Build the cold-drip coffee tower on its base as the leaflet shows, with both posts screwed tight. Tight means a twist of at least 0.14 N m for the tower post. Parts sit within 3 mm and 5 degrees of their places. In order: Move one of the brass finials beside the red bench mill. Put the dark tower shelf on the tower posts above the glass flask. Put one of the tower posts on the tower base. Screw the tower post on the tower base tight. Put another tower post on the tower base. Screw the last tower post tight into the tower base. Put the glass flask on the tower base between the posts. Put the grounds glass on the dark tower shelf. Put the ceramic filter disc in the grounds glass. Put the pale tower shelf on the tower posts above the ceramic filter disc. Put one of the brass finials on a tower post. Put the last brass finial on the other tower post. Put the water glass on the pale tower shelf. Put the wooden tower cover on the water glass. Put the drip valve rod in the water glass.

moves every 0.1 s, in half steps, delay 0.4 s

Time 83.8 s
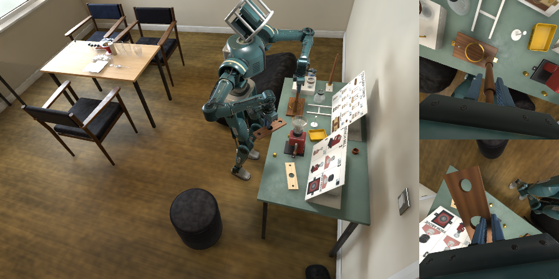C549 R542785510500600500447500585011e467738502 L608810609499600500493500400030e631752681

L500500500500398500500
L500500500500396500500e498508499
L500500500500396500500
L500500500500398500500
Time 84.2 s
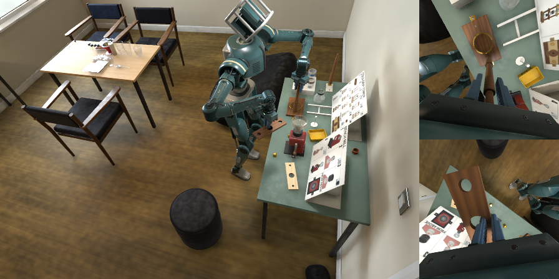C549 R542785510500600500447500585011e467738502 L608810610499600500567500426030e630754682

L500500500500398500500
L500500500500396500500e497510501
L499502502499396502500
L500500500499396502500
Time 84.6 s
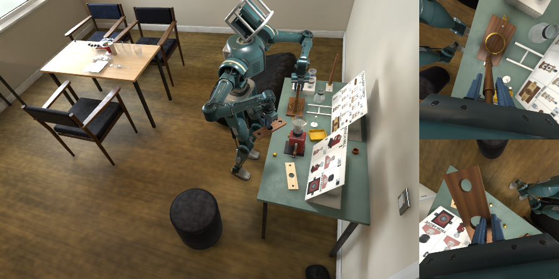C549 R542785510500600500447500585011e467738502 L608810610500600500600500505030e629757682

L500500500500396500500
L500500500500398500500
L500500500500398500500e497508501
L500500500500396500500
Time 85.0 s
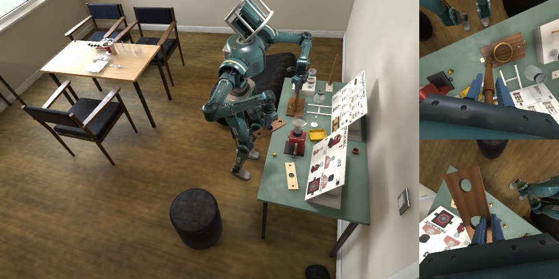C549 R542785510500600500447500585011e467738502 L608810609499600500574501568030e629759682

L500500500500396500500
L498500499500398500500
L500500500500422500500
L500500500500462500500
